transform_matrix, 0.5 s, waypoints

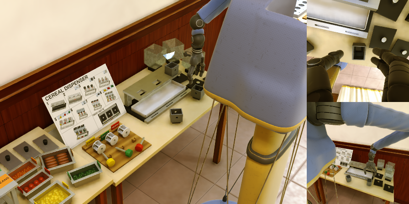R 540 -381 153, 0 0 -100, 11 -99 0, 82, tips 0 -53 176, 15 51 178, -15 51 178. Base. Camera -559 1402 1522, 50 -62 -60, -78 -63 1
matrix: 0.994 0.110 -0.004 0.540 0.110 -0.994 -0.001 -0.381 -0.004 0.001 -1.000 0.153; gripper: 0.082; thumb: 0.000 -0.053 0.176; index: 0.015 0.051 0.178; middle: -0.015 0.051 0.178
base: 0.000 0.000 0.000

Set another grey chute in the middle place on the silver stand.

matrix: 0.991 0.132 -0.006 0.513 0.132 -0.991 0.000 -0.387 -0.006 -0.001 -1.000 0.121; index: 0.015 0.052 0.178; middle: -0.015 0.052 0.178
